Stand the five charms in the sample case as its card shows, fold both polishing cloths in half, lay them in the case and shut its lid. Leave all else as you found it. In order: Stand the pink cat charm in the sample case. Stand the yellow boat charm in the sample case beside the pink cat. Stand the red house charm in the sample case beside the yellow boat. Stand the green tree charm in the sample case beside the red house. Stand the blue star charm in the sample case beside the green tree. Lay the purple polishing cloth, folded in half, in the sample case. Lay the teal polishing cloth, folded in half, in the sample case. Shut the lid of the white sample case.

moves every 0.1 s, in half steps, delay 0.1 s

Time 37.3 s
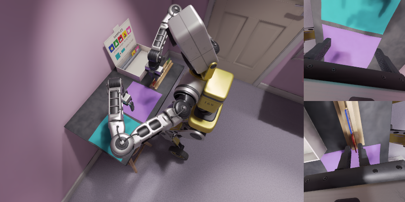C561 R498715409500600500588500452018e528637470 L453702350500600500413500549110e468651280

R500512500
R500524500
R500528500
R500522500
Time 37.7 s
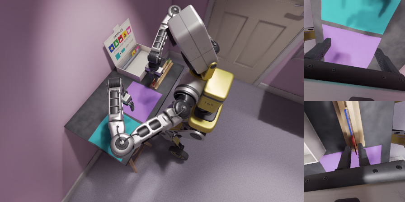C561 R498719409500600500588500452018e527639470 L453702350500600500413500549110e468651280

R500512500
hold
hold
R500500500500500500494
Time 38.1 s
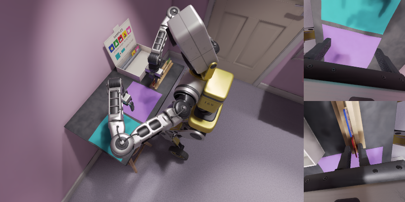C561 R498721409500600500588500452018e527640470 L453702350500600500413500549110e468651280

hold
R500500500500500500496
hold
R500500500500500500497
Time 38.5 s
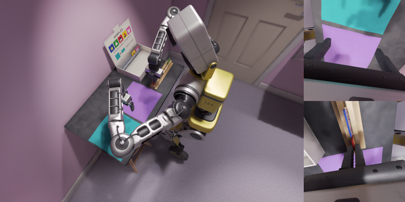C561 R498721409500600500588500452006e527640470 L453702350500600500413500549110e468651280

hold
R500498500
R500488500
R500474500
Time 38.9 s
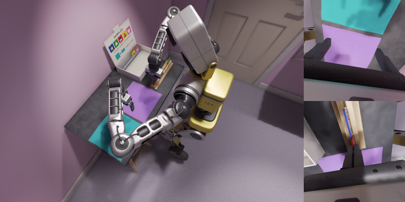C561 R497720409500600500588500452002e527640470 L453702350500600500413500549110e468651280

R500466500
R500460500500502500500
R500456500500512500500e511474497
R500456500500522500500e513470496
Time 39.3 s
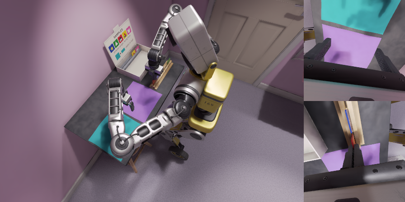C561 R498713409500600500587500451002e529637470 L453702350500600500413500549110e468651280

R500464500500530500500e511474494
R500474500500538500500
R500486500500554500500
R500496500499568499500
